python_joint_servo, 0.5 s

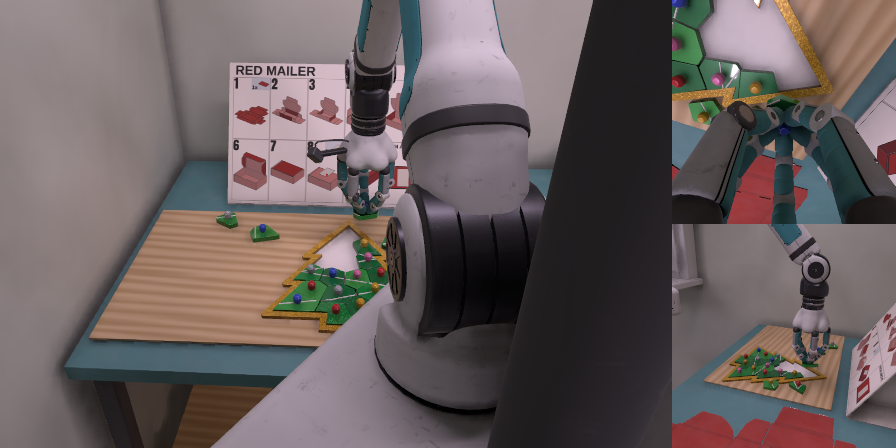R joints 47 37 102 0 41 38, 428 -397 870, 0 0 -100, 8 -100 0, 10, tips 0 -13 146, 12 -4 147, 8 11 146, -8 11 147, -12 -4 146. Torso joints 678. Base. Camera -73 354 1412, 51 -67 -55, -80 -60 0
arm.servo_j([0.825, 0.651, 1.777, 0.002, 0.708, 0.666])
arm.gripper.move(0.010)
arm.move_thumb(0.000, -0.013, 0.146)
arm.move_index(0.012, -0.004, 0.147)
arm.move_middle(0.008, 0.011, 0.146)
arm.move_ring(-0.008, 0.011, 0.147)
arm.move_little(-0.012, -0.004, 0.146)
torso.move(0.678)
base.move(0.000, 0.000, 0.000)

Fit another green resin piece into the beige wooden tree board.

arm.servo_j([0.699, 0.566, 1.950, -0.002, 0.624, 0.026])
arm.gripper.move(0.000)
arm.move_thumb(0.000, -0.010, 0.144)
arm.move_index(0.006, -0.002, 0.143)
arm.move_middle(0.005, 0.006, 0.143)
arm.move_ring(-0.005, 0.007, 0.144)
arm.move_little(-0.006, -0.002, 0.143)
